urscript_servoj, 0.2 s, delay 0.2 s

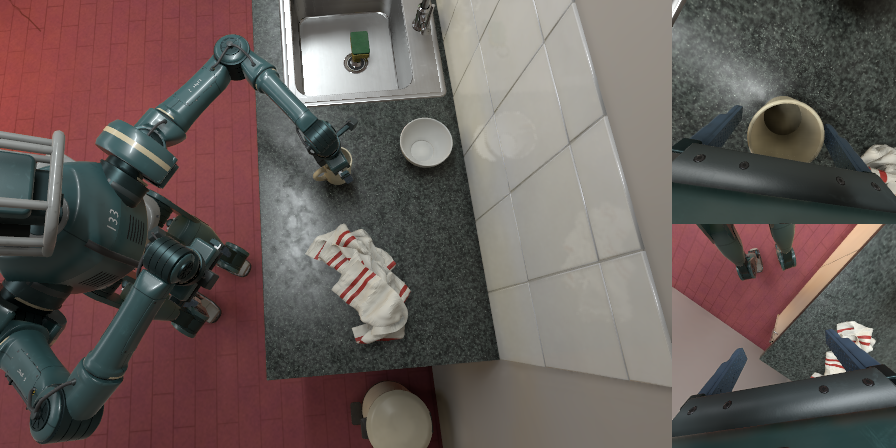R joints 117 3 -80 87 -63 102 -91, 346 66 286, 0 0 -100, 0 100 0, 110. L joints 67 87 -67 105 -104 87 -102, 398 508 72, 11 20 -97, 87 -50 0, 110. Torso joints 417. Camera 641 109 1153, -14 22 -97, 86 52 -1
servoj([2.0389, 0.0524, -1.3955, 1.5241, -1.1033, 1.7716, -1.5801]) # right
rq_move(0) # right
servoj([1.1639, 1.5271, -1.1730, 1.8367, -1.8149, 1.5192, -1.7778]) # left
rq_move(0) # left
set_torso([0.417])

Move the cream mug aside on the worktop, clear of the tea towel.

servoj([1.1368, 1.5260, -1.1906, 1.8343, -1.8286, 1.4758, -1.7697]) # left
